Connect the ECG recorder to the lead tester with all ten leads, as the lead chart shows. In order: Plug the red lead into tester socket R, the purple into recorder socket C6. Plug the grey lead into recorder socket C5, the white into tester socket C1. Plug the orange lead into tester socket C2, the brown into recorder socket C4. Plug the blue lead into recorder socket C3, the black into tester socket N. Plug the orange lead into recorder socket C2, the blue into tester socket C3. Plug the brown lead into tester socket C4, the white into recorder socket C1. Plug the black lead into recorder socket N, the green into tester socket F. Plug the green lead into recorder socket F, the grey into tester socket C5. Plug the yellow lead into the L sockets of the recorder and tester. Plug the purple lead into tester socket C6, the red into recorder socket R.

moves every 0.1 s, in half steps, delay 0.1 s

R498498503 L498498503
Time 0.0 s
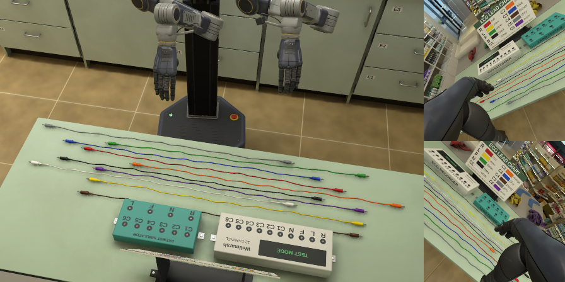C553 R470786527500600500497500400096t515488623i521606624m504606625r487607622l472604602e500783603 L563781533500600500503500600096t515512623i521394624m504394625r487393622l472396602e609775605

R498494503 L498492503
R498480503e498482499 L498478503e498482499
R498466503e500466500 L498464503e500466500
R498460503e500460500 L498460503e500462500
R498468503e498468499 L498468503e500468500
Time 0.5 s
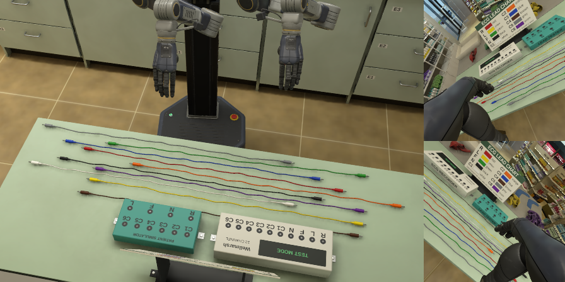C553 R470780527500600500497500400096t515488623i521606624m504606625r487607622l472604602e500779603 L563776533500600500503500600096t515512623i521394624m504394625r487393622l472396602e609771605

R499480502e500480500 L499480502
R497494500e500496500 L499494502
hold
hold
hold
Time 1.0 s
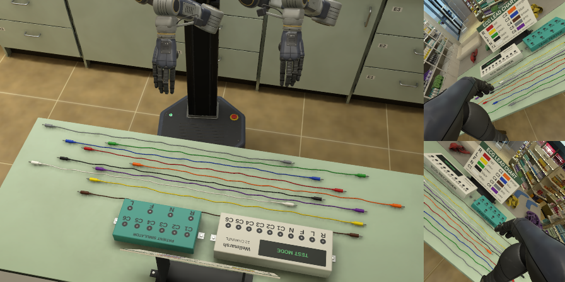C553 R470777527500600500497500400096t515488623i521606624m504606625r487607622l472604602e500774603 L564773533500600500503500600096t515512623i521394624m504394625r487393622l472396602e609767605

hold
B503502499
B509507497
L498500499 B518515495
B526521492
B534527490
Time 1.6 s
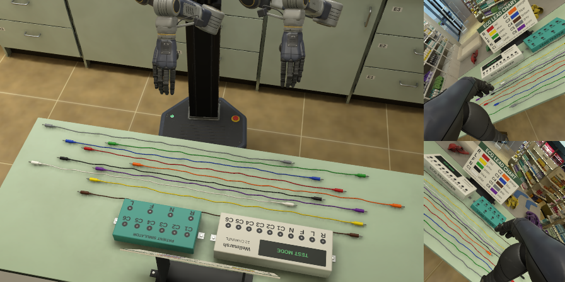C553 R471777525500600500496500400096t515488623i521606624m504606625r487607622l472604602e503774599 L564772530500600500504500600096t515512623i521394624m504394625r487393622l472396602e611767600

B540532488
B545536487
B548538486
B551540485
B552541484
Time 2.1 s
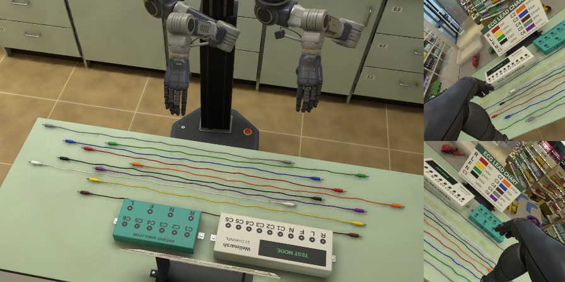C553 R483777501500600500491500400096t515488623i521606624m504606625r487607622l472604602e516774575 L576773502500600500509500600096t515512623i521394624m504394625r487393622l472396602e625767572

B551541485
B549539486
B546536486
B541533487
B535528490
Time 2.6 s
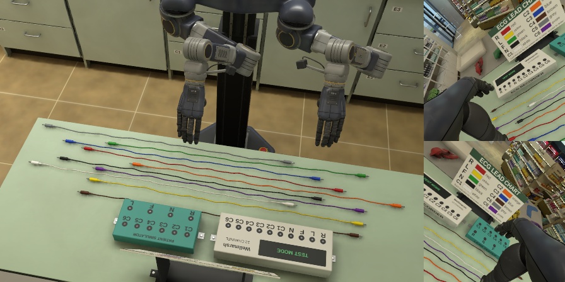C553 R494777473500600500486500401096t515488623i521606624m504606625r487607622l472604602e532774546 L587773469500600500514500599096t515512623i521394624m504394625r487393622l472396602e640767536

B528523492
B521517494
B512510496
hold
hold
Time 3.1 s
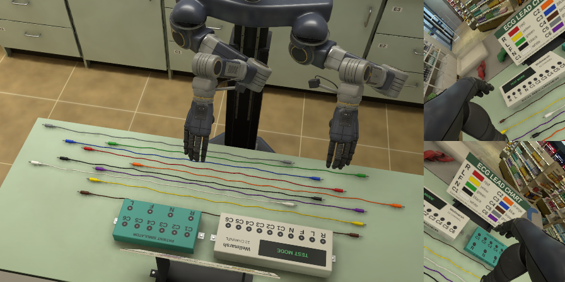C553 R499777459500600500483500402096t515488623i521606624m504606625r487607622l472604602e539774530 L592773452500600501517499599096t515512623i521394624m504394625r487393622l472396602e647766517

hold
hold
hold
hold
hold
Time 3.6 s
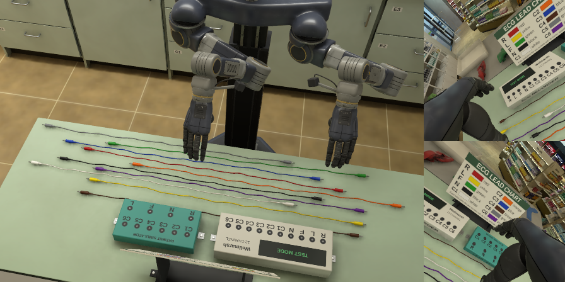C553 R499777460500600500483500402096t515488623i521606624m504606625r487607622l472604602e539774530 L592773453500600500517500598096t515512623i521394624m504394625r487393622l472396602e647767518

hold
hold
L498498503m500503500
Li498500500m500520498r500513502l500503502
Li496500500m500547483r500540494l502524507
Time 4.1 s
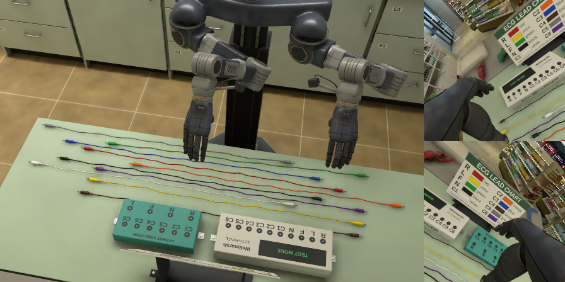C553 R499777460500600500483500402096t515488623i521606624m504606625r487607622l472604602e539774530 L592773453500600500517500598096t515512623i521394624m504394625r487393622l472396602e647767517

R499500502 Li495500500m502555459r502561468l506556494
Lm502538455r503550450l507560465
Li498500500m502514468r502523457l504536454
Lr501504479l501508468
Ll500499486
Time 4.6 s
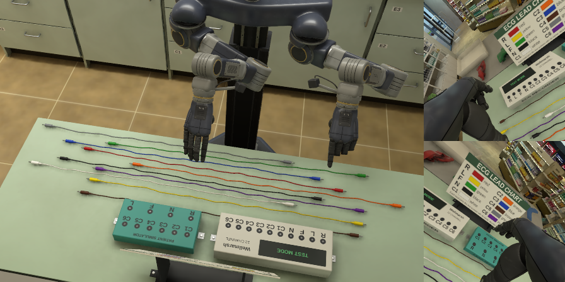C553 R499777459500600500483500402096t515488623i521606624m504606625r487607622l472604602e539774530 L592773452500600500517500599071t515512623i516396624m506456578r490460576l479462574e647767517

Lr500500495
Rm500497500 Ll501500497
Ri498500500m500480498r500487501l500497502
Ri496500500m501453483r500460494l502476507
Ri495500500m502445459r502440468l506444494
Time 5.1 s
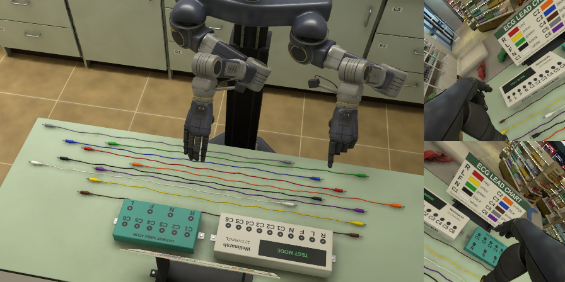C553 R499777459500600500483500402096t515488623i521606624m504599625r487603622l472604603e539774530 L592773452500600500517500598072t515512623i515394624m506456574r490460567l479461560e647767517

Rm502462455r503450451l507440465
Ri498500500m501486468r503477455l504464454
Rl501492468
Rl500501486
Rt500501500i500498500r500500497 Lt500498500i500501500
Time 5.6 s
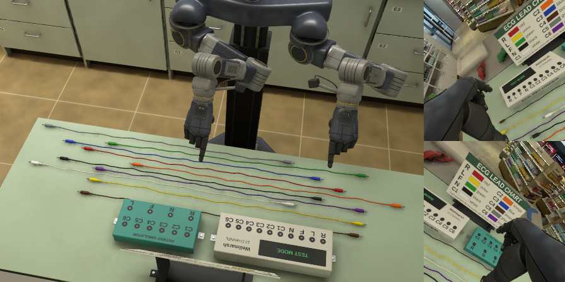C553 R499777459500600500483500402072t515488623i515605624m506544575r490540569l478538565e539774530 L592773452500600500517500598072t515512623i515394624m506456574r490460567l479461560e647767517

R483508509501500508500t500510501i500490501l501500497 L502504501498500493500t500490502i500509502
R462520519502502520500t500514501i500487501 L506514502495500483500t500487501i500512501
R442534528503502525500t500514499i500485494 L513528503495500478500t500487499i500515496
R427540534501500524500t500512493i500486487 L522540502495500478500t500489494i500512492
R420544536501500518500t500513485i500487484e488544499 L526548500495500481500t500489487i501514483
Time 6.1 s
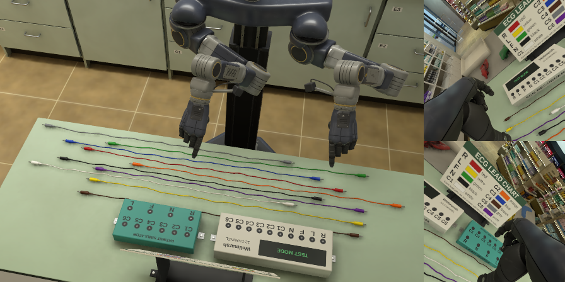C553 R491781463488599502482500402050t515502624i515590624m506544574r490540566l479539560e538780530 L594776452510599498517501599051t515499624i515409624m506456574r490460567l479461560e647767518

R419544538502502517500t501510485i501490489 L528552499495498481500t501489484i501511486
R421544539503502515500t501511489i501490495e488526499 L531552499495498481500t501489488i501510492e514520524
R419544538502502514500t501511495i501491499e478540495 L531552499495500483500t501487494i501509498e515520527
R418542540500500513500t501509498i501495500 L533552500496500486500i501511500
R418542540500500513500t501509500i501495500 L533554500496500486500t501490499i500505500
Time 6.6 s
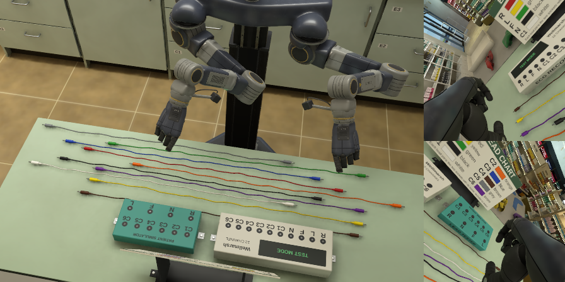C553 R469793473473596503481498402022t517520607i517571608m506544574r490540566l479539560e534792530 L603790451527596493517502599023t517480607i517428608m506456574r490460567l479461560e651772524

R419542538503502512500t500500501i500499499 L531552499497500485500t500496500i500501500
R419542538503502512500t500500499i501493498m501500498r500501498l500500498e471534492 L531552499497500485500t500500499i501505498m500500499r500499498l500500499
R418542540501500511500t500499499i500497500m501500500r500501500l500501500e471532492 L533552500496500486500t500502500i500502500m500501500r500500499l500499500
R418542540500500513500t500503500l500500501e465534493 L533552500496500486500t500499500m500500501l500500501
R419540541500502513500t500503500i500498500m500500501l500500501e461536495 L533552500496500486500t500496499i500504499m500500499l501500500
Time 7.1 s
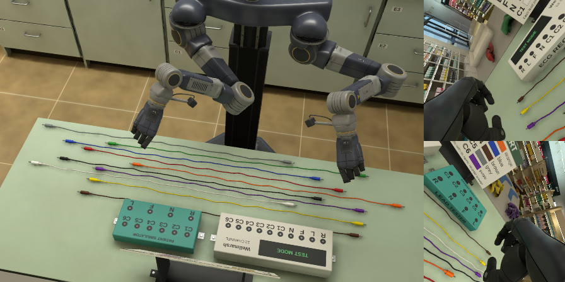C553 R447805483462592505481497402013t517526606i518564607m507544573r490540565l479539559e526802527 L613805450540591490517503598012t517473606i518436607m506457574r490460565l479461559e654780531

R419540541501502511500t501510497i502491496m500500498r500500497l500500498e459536493 L531552499496500486500t500499500i500500501m500499500l500501500
R418542540501500511500t500501500i500500501m499500500r500499500l500500499e457534497 L531552499496500486500t501500500i500499500e505518519
R419544538500500513500t500499501i499504502e456536501 L531552499496500486500t501500501m500500501
R419542538500502513500l500500501e456538504 L531552499497500485500t500499500
R419544538500502513500m500500501e453536504 L530554501497498485500l500499500
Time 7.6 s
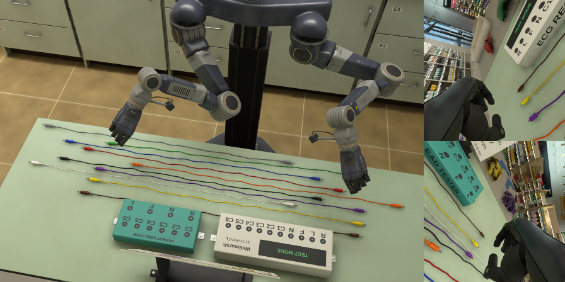C553 R425817493451587506481496402008t517531606i518562608m506544574r490540566l479539559e514812526 L623820449551585487517505598010t518471606i518436608m506456574r490460566l478462560e655786538

R419546538500500513500e454536510 L527554498495500483500
R422546538502500514500e455538515 L525556497495500483500
R423548536502500514500e460540522 L522556497496500486500
R424552535500500516500e462540529 L518554499496500486500
R428556533501502518500e470542538 L513548500496500486500
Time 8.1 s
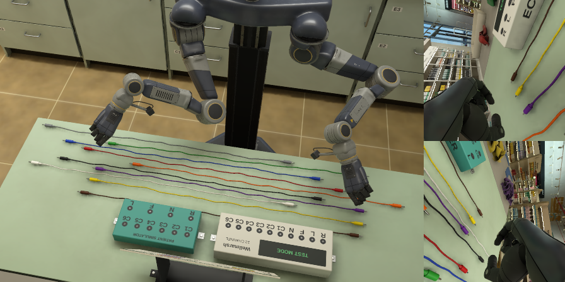C553 R403829503441580508481495402010t517529607i517565608m506544574r490540566l478539559e502822529 L631835448563576485518505598009t517470606i518435607m506456574r490460566l478461560e654794542

R435562530501502518500e478542544 L508544499496500489500
R449560523500500516500 L506536499
R463554514501500511500 L504528498500500497500
R479546507 L503524500
R492536501 L500520500
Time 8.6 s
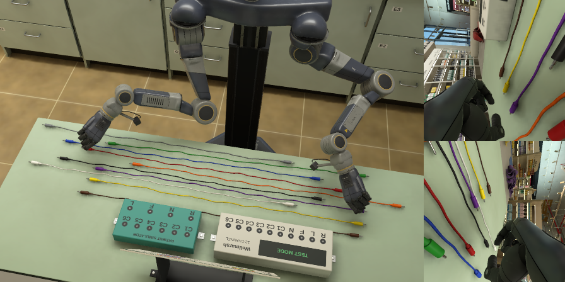C553 R387844510431571510480494402010t517529607i517565608m506544574r490540566l478539559e496832540 L634846447569571483518506598009t517470606i518435607m506456574r490460566l478461560e652800542

R497522500 L500514500
R499510502 L499504502
hold
hold
hold
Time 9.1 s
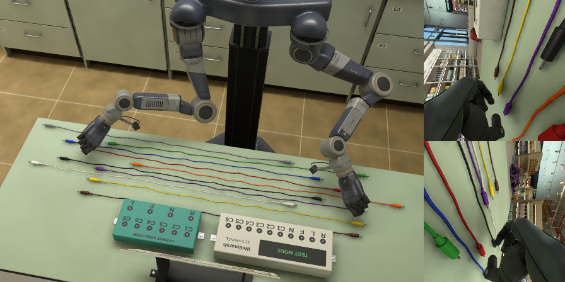C553 R385850510430571510480494402010t517529607i517565608m506544574r490540566l478539559e496834543 L634850447569570483518506598009t517470606i518435607m506456574r490460566l478461560e651801542

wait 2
R500498503 L500496503
hold
R498498503
hold
R499500502
R500504503t500501499i500499499 L499502502t500498500i500501500
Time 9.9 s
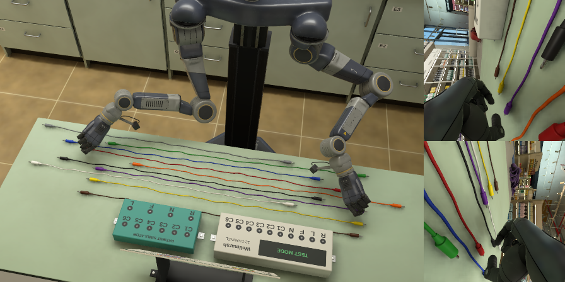C553 R385849510430571510481494402010t517529607i517565608m506544574r490540566l478539559e496834543 L634849447569570483518506598009t517470606i518435607m506456574r490460566l478461560e651801543

R502518504499498502500t501505498i501494498m500500499r500501499l500500499e506506512 L498516503t501495498i501505498m500500499r500499499l501500499
R503528505499496502500t500502500i500499500m501500500r500501500l501500500e504510521 L499528504t500498500i500503500m499500500r500499500l501500500
R502528504500496500500t501506498i501494498m500500498r500500499l501500499 L499526504t501495498i501505498m500500499r500500499l501500499
R500524503t500499501i500500501m500500501r500500501l500500501 L499522502t500502501i500499501r500500501
R499520502t500503499i501495498m500500499r500500499l500500499 L499516502t500499500i500502500
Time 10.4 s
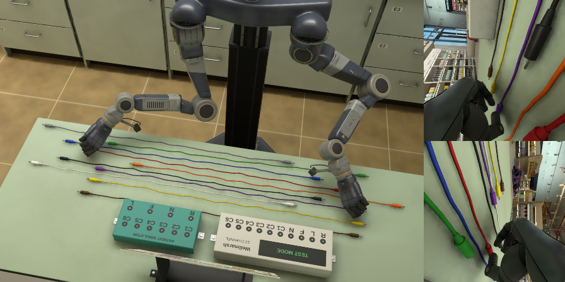C553 R386855510430570508483494402003t518534605i518560607m506543573r490540566l479539559e497836547 L634855447569571483518506598002t518466605i518440606m506457574r490460565l479461559e650804543

R499512502t500498501i500502501m500500501r499500500l500500501 L499512502t499503502i499499502m500500501l500500501
R500506503t500499501 Lt500501501
R500504503r500500501 Lt500501501
Rt500498502
Rt501497502
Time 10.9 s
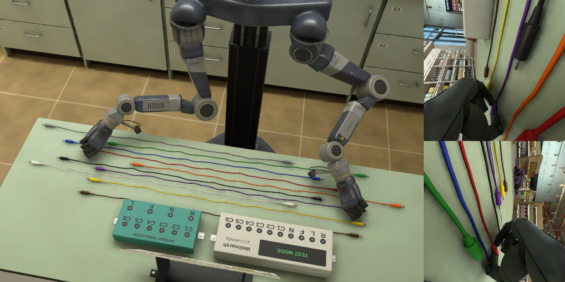C553 R386857510429570508483493402003t517534605i518562608m506543574r490540566l479539560e497837548 L634857447569571483518506598004t517467606i518439608m506457574r490460566l479461560e650805543

Lt501502501
Rt501499502i500499500 Lt500500501i500502499
Rt501503501i500495500 Lt501496501i501505500
L500500503i501505500
Rt501503500i501495500 Li501505500
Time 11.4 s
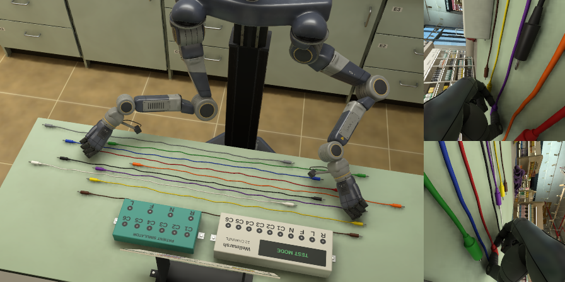C553 R386857510430571508483493402001t517535606i518559608m506543574r490540566l479539560e497837548 L634857447569571483518506598001t517465606i518441608m506457574r490460566l479461560e650805543

Rt501503498i501495497r500500499l500500499 Lt501497498i501505497m500500499r500500499l500500499
Rt502511494i502488493m500500497r500500497l500500497 Lt502490493i502511492m500500497r500500497l500500497
Rt503518489i504482488 Lt503483488i504517487
R499496502t503519489i504482488m500500497r500500497l501500497 L499494502t503482489m500500497r500500497l501500497
R499486502m500500497r500500497l501501498 L498484503t503481489i504518488m500500497r500500497l501499498
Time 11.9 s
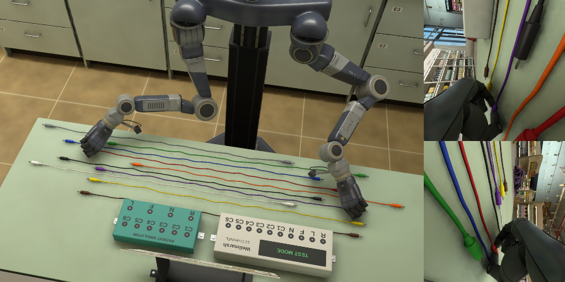C553 R386857510430571508483494402000t517536606i518558608m506543571r490540564l479539557e497837548 L634857447569571483518506598000t517465606i518442608m506457571r490460563l479461557e650805543

R502470501t503517490i504483489m500500497r500500497l501501498 L493468502t502483491i503516490m500500497l501499498e508482493
R509456502t502512493i502487492m500500497r500500497l500500498 L489454504t501488493i502512493m500500497r500500497l500500498
R516446500t502509495i502491495m500500497r500500497l500500498e507484475 L485444506t500491495i501509495m500500497l500500498
R517444498i499491495m500500497l500500498e508482471 L483442505m500500497r500499497l500500498
R511460499t502508496m500500497r500501497l500501498e505486478 L488458503m500500497r500499497l500499498
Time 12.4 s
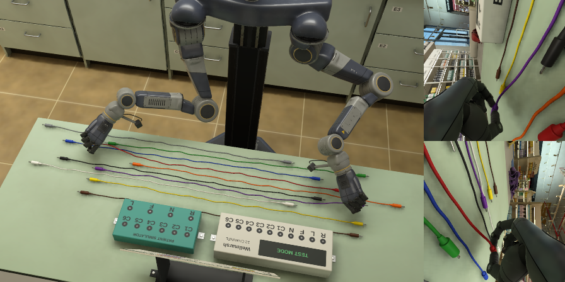C553 R388846510429570508483494402000t517536606i522557608m507543567r490540559l479540554e497835545 L632846447569571483518506598000t517465606i518442608m506456567r490460559l479460553e651801542

R503484502m500500497l500501498 L493482502m500500497l500499498
R500496503
Rm500501498r499501499l500501499 Lm500499499r499499499l500499499
hold
R501482483499498494500 L485482506503500510500
R501456457500498484500t500510495m500501500r500502499 L466458511505502522500r500498499
